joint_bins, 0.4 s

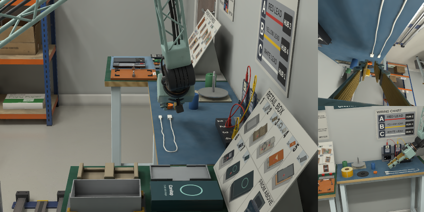R joints -32 55 113 115 48 12, 632 646 71, 2 81 -59, -100 1 -2, 26. Torso joints 156. Camera 446 -1164 738, 7 93 -35, 100 -7 2

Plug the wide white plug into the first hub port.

128 130 127 127 131 131 38 128
